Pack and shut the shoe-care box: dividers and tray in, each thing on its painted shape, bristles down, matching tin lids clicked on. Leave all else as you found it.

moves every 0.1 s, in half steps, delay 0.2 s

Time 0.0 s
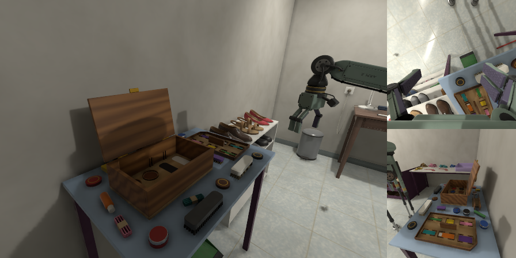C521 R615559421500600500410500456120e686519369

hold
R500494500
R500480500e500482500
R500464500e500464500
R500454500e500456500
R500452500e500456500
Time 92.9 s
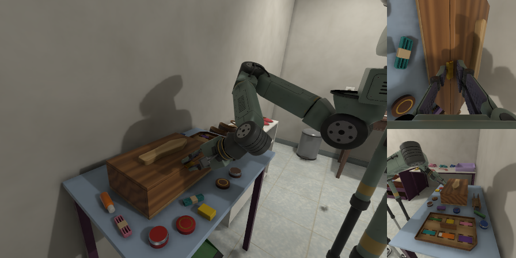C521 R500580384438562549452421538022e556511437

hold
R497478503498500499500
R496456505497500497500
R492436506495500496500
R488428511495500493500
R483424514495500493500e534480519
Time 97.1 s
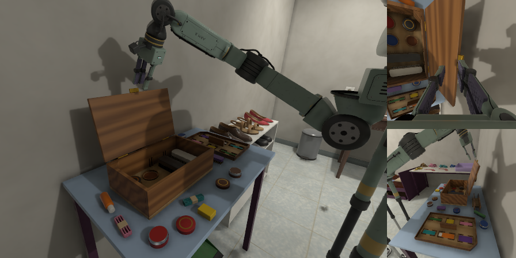C521 R454520424462589524426455549028e554503429

R597576464493464484524
R595580466494464482500
R594580464494464482523
R592578463494464482500
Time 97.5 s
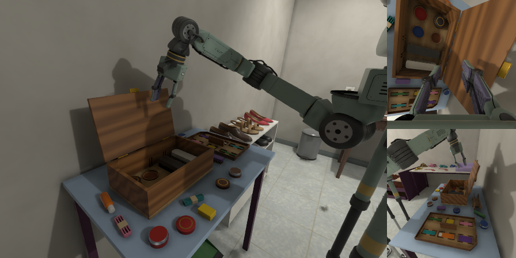C521 R477537415468594510410466527055e570513449

R591578465496464483518e534558537
R592578466497464482500e538544533
R594578464497464482500e548518528
R595580466500464482500e543520524
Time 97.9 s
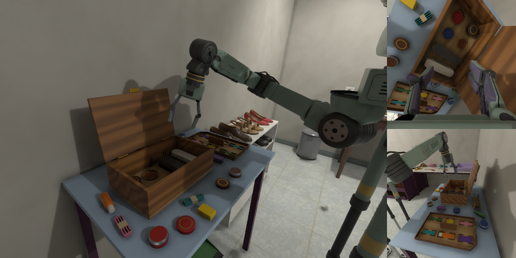C521 R494552408476597502403476505079e576522456

R595582466502464483500e533536520
R591580467502466483500e525540516
R590582469502466483500
R579580473503470484500
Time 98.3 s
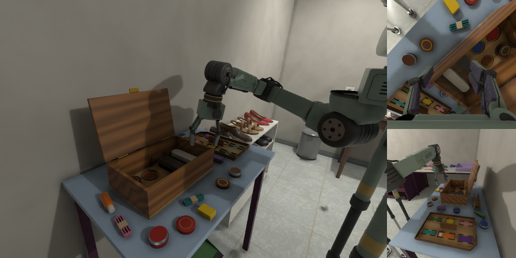C521 R514569401487599498403487479079e585528462

R564574478503476487500
R543560487503482490500
R526542494501490493500
R514522496
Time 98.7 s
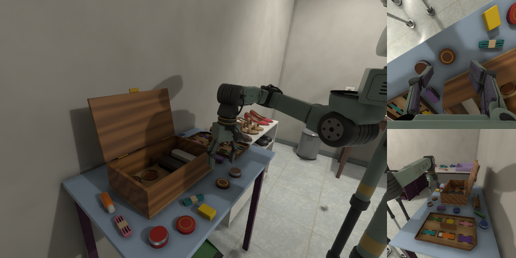C521 R530587396498600500409498459079e589537464

R504506498500498500500
hold
hold
R499522502
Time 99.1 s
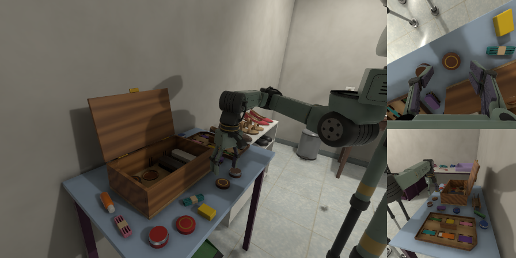C521 R532590395499600500410499456079e590538464

R499544502500502497500
R499556502
R499556502
R500548503
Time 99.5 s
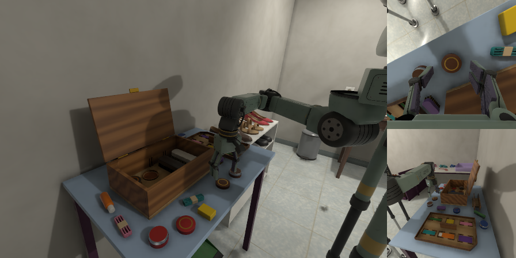C521 R532598395501600500410501457079e590542465

R500536500
R500520500
R500506500
hold
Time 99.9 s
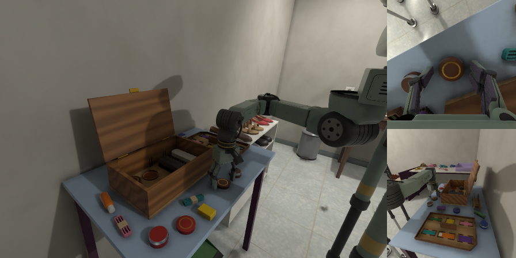C521 R532606396501600500410501457079e590545465

R500500500500500500469
hold
hold
hold
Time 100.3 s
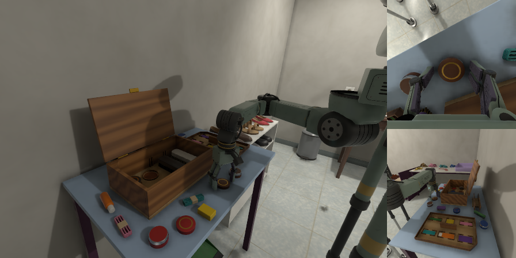C521 R532606396501600500410501457071e590546465

hold
hold
hold
hold
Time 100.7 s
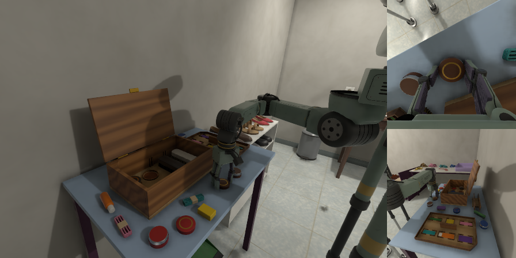C521 R532606396501600500410501457056e590546465

hold
hold
R500480500500500500490
R503462503
R511458518500506500500
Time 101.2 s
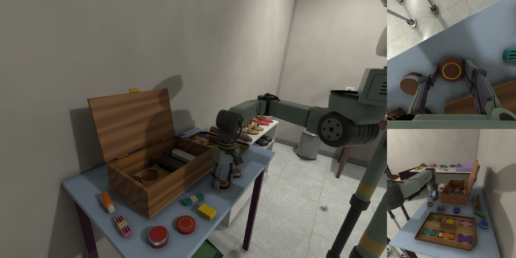C521 R532604396501600500410500457055e590545465

R520458538500514500500
R535458561500522500500e575488517
R545460580500528500500e601492518
R546466584500530500500e603492512
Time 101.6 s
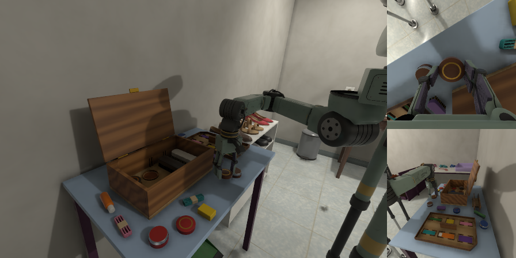C521 R536595403500600500406500466055e600541467

R541476575501526498500
R533488557501520498500
R523500541501514498500
R513502522
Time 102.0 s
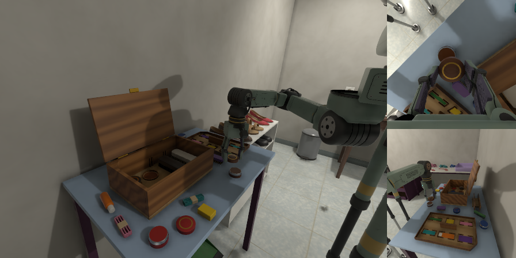C521 R545589419500600499401500485055e620540469

hold
hold
hold
R500512487500488500500
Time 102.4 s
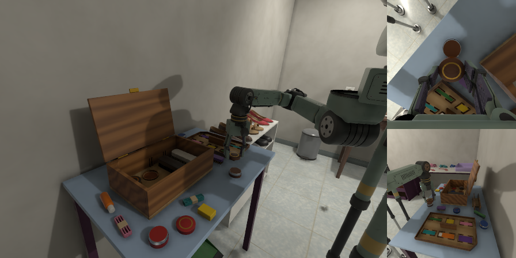C521 R547590422500600500401500488055e623539469

R502524473500474500500
R503530463499466502500
R503534463499466502500
R503534471500478500500
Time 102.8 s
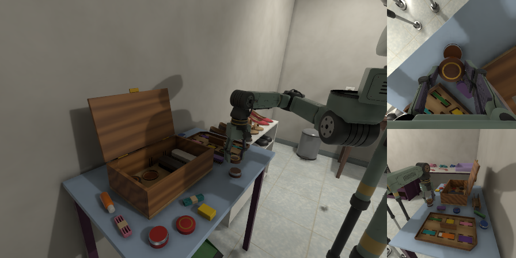C521 R547593418500600500403500475055e621541469

R502532486500492500500
R501528493
R500524497
R500530500
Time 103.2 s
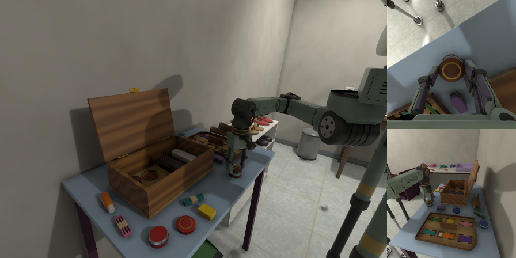C521 R548601413500600500407500462055e618545469

R500532500
R500528500
R502516501
R502490501
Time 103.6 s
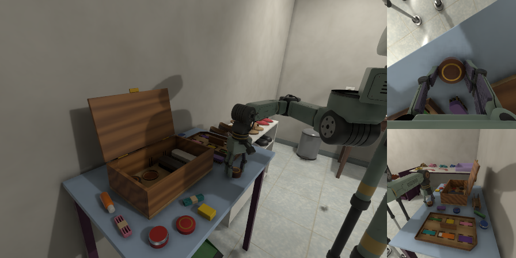C521 R547605413499600500407499462055e619547469

R499464504e497490500
R493448515
R489452528
R488466532
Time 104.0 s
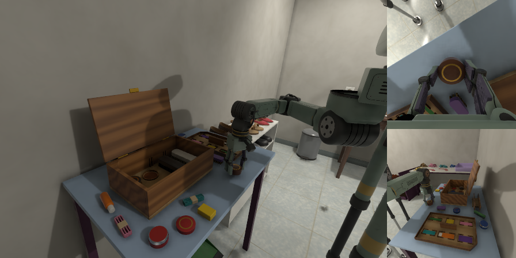C521 R547600414500600500407500462055e619546469

R488478529
R493488518
R498496506500500500500
hold
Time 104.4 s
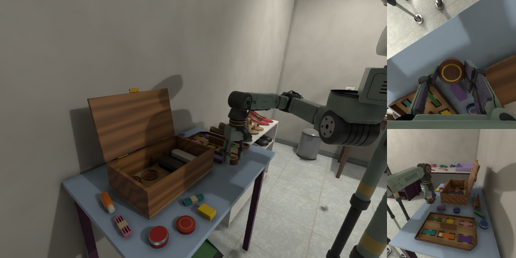C521 R545593420500600499407500463055e620542469

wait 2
R489480491
R476458479500498500500
R459436468502496501500
R443424465e427432490
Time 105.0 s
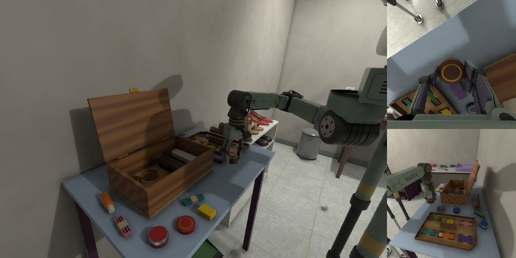C521 R544591420500600499407500462055e619541469

R421430469e415418480
R399446477e409436474
R387472485e401470471
R382492491
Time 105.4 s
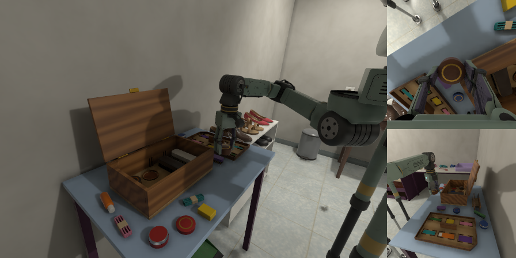C521 R531577413500600500408500461055e603528467

R380506492
R377516493500502503500
R380532489
R385544486502502501500
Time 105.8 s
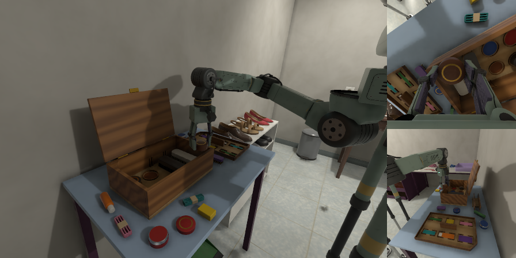C521 R506573410500600500408500461055e581523459

R387552485
R391556486
R404556489500502503500
R418552491
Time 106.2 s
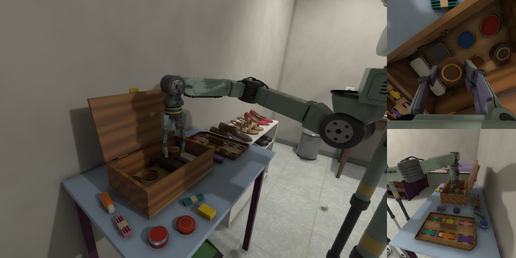C521 R480581407501600500407501462055e560528447

R441546492
R460536495
R482522500
hold
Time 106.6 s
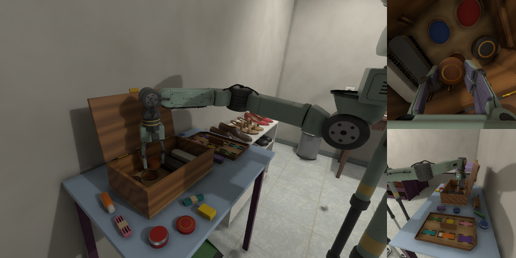C521 R462591404501600499407501463055e547534434

hold
hold
hold
R501518498
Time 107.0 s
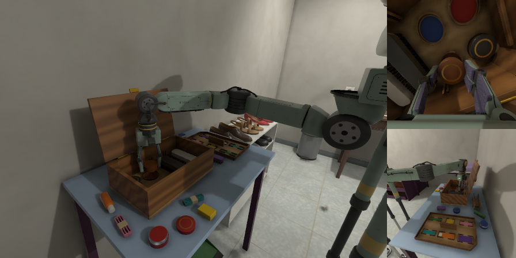C521 R460594404500600500407500463055e546535433

R503536497
R501538498
R500530500
R500516500
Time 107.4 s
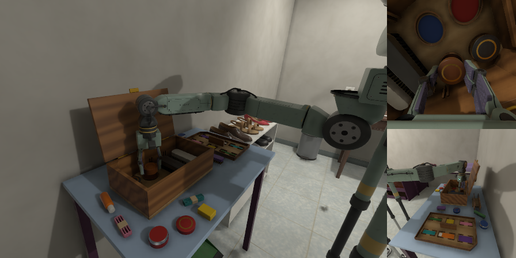C521 R460599403500600500407500463055e546538433

hold
hold
R500504500500500500510
R500504500500500500507
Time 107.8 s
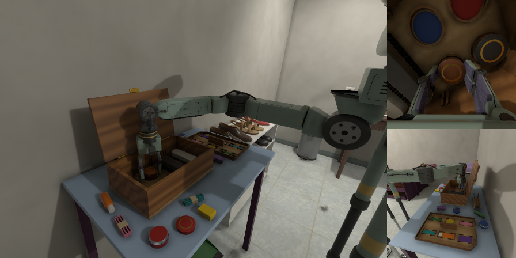C521 R460602403500600500407500463055e546539433

hold
R500502500
hold
hold
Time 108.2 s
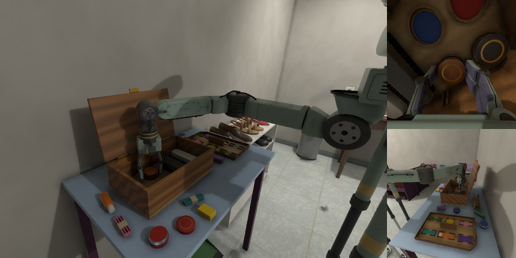C521 R460602403500600500407500463062e546539433

R500466500500500500508
R503434497
R511428481500504500500
R524444463501508498504
R539444439501514498500
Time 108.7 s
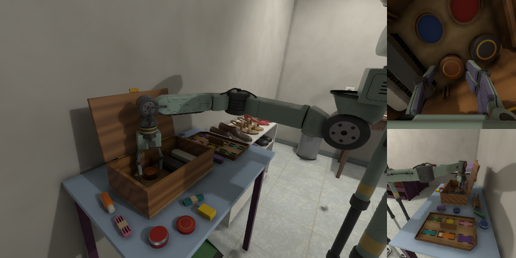C521 R461593403500600500407500463070e546533433

R550438419501518498504
R560442409500520497500
R565452403498520499503
R569468401499522502500
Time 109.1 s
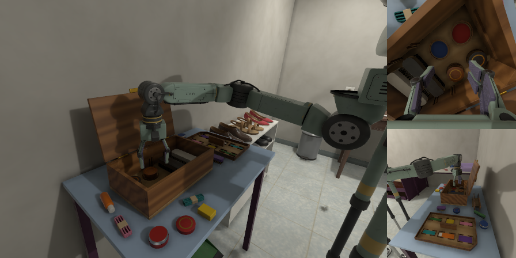C521 R470580388500600501403500474077e548526433

R573484396500524500500
R574502395500526500500
R568522403497526500500
R553546416498526499500e480518477
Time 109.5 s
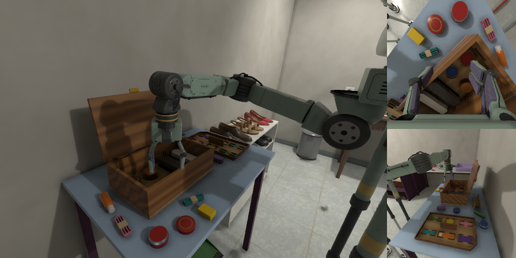C521 R484574369499600501401499489079e548521432

R537564432497524497500
R523562454497518497500
R514546475497512497500
R506524490
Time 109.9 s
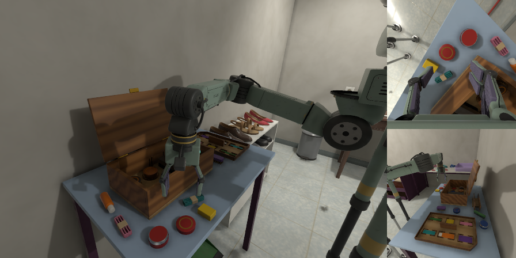C521 R496585349499600501400499510079e543525426

R501508496
R498500499500500500500
hold
R500504500
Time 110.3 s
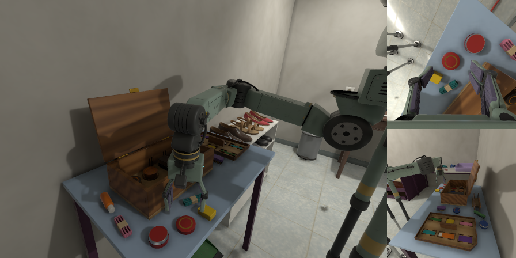C521 R497590347500600500401500514079e542527426

R502522501
R503542503
R503556503
R502558501
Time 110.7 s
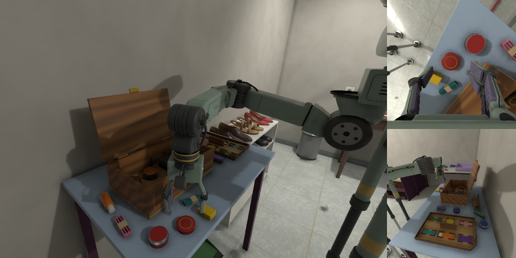C521 R497593347500600500401500514079e542529426

R500550500
R500538500
R500520500
hold
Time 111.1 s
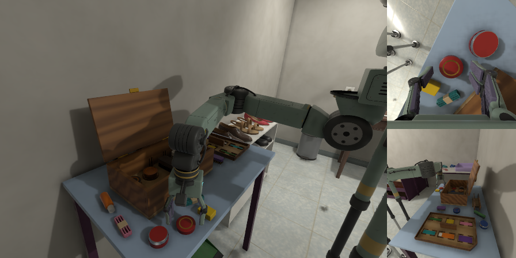C521 R498604347501600500401501514079e541534426

hold
R500500500500500500468
hold
hold
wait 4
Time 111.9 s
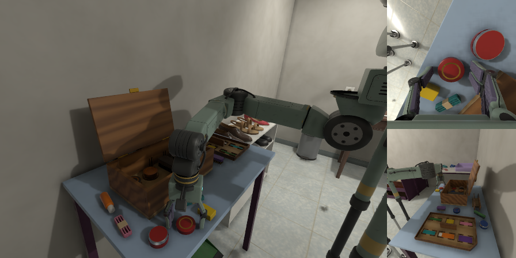C521 R498606347500600500401500514079e541534426

hold
hold
hold
hold
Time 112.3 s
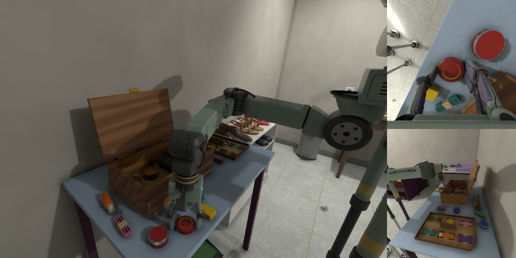C521 R498606347500600500401500514056e541534426

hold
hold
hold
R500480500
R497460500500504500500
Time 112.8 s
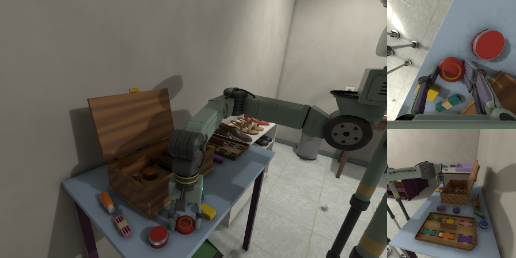C521 R498606347500600500401500514056e541534426

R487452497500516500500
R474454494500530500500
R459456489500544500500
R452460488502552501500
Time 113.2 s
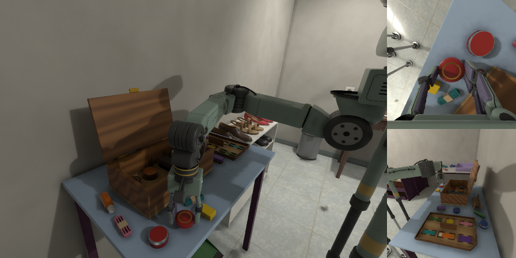C521 R496598347500600500402500522056e541530424

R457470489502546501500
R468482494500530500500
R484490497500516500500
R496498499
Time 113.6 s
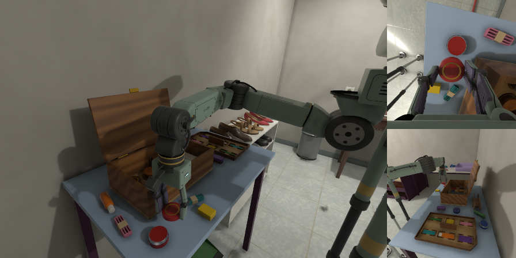C521 R486590345500600500415500553056e538526418

hold
R500500500
R498502499
R492512488
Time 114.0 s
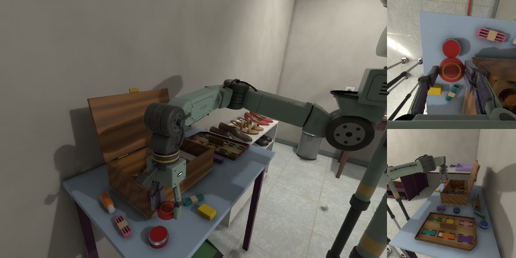C521 R485589344500600500418500557056e538526418

R485522477
R479530469499500502500
R478534468
R484534476
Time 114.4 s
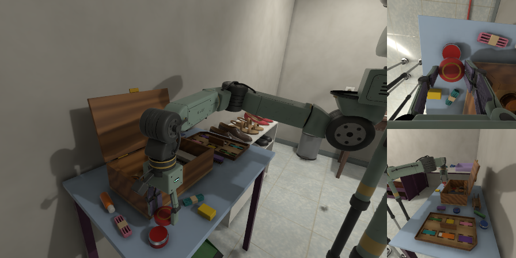C521 R482594340500600500418500557056e535528413

R490532487
R497528495
R500524500
R500530500
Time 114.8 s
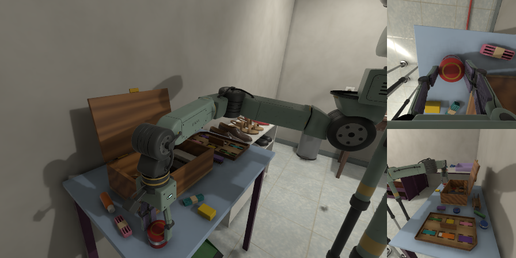C521 R480600337500600500418500557056e533531409

R500532500
R500530500
R500524500
R500492500
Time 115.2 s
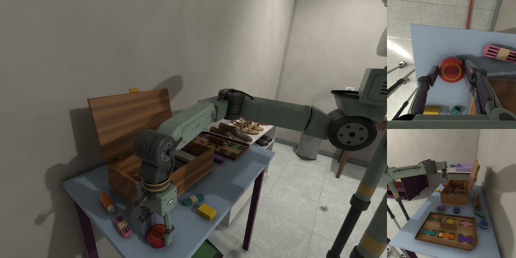C521 R480604337499600500418499557056e533534409

R503464503
R510448513
R518450526
R519464530
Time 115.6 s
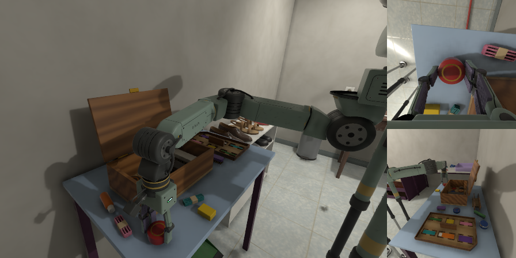C521 R480600337499600500418500557055e533533410

R518476526
R511488515
hold
hold
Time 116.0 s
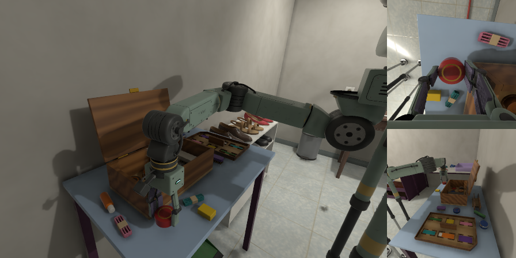C521 R484593343499600499418500557055e537527417

hold
R503478505500504500500
R507452511500510500500
R506430521500516500500
